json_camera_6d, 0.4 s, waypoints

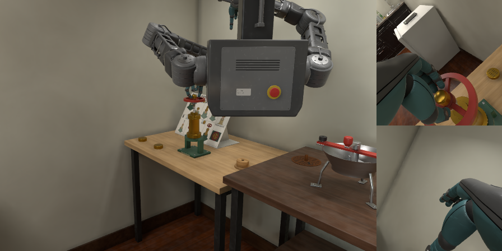R 229 -536 1558, 0 70 72, 20 -70 68, 96, tips 15 -12 123, 21 106 124, 4 106 125, -13 107 122. L 34 -160 1592, 0 97 25, 90 -11 43, 35, tips 15 -22 124, 24 -72 125, 7 -72 125, -10 -40 66. Base. Camera 564, 0 -97 -25
{"right": {"position": [0.229, -0.536, 1.558], "rotation": [-0.979, -0.146, 0.140, 0.202, -0.702, 0.683], "gripper": 0.096, "thumb": [0.015, -0.012, 0.123], "index": [0.021, 0.106, 0.124], "middle": [0.004, 0.106, 0.125], "ring": [-0.013, 0.107, 0.122]}, "left": {"position": [0.034, -0.160, 1.592], "rotation": [-0.444, -0.221, 0.868, 0.896, -0.113, 0.429], "gripper": 0.035, "thumb": [0.015, -0.022, 0.124], "index": [0.024, -0.072, 0.125], "middle": [0.007, -0.072, 0.125], "ring": [-0.010, -0.040, 0.066]}, "base": [0.000, 0.000, 0.000]}

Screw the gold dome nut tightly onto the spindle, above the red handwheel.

{"right": {"position": [0.229, -0.536, 1.558], "rotation": [-0.979, -0.146, 0.139, 0.202, -0.702, 0.683], "gripper": 0.096, "thumb": [0.015, -0.012, 0.123], "index": [0.021, 0.106, 0.124], "middle": [0.004, 0.106, 0.125], "ring": [-0.013, 0.107, 0.122]}, "left": {"position": [0.032, -0.159, 1.593], "rotation": [-0.974, -0.054, 0.220, 0.227, -0.247, 0.942], "gripper": 0.035, "thumb": [0.015, -0.022, 0.124], "index": [0.024, -0.072, 0.125], "middle": [0.007, -0.072, 0.125], "ring": [-0.010, -0.040, 0.066]}, "base": [0.000, 0.000, 0.000]}
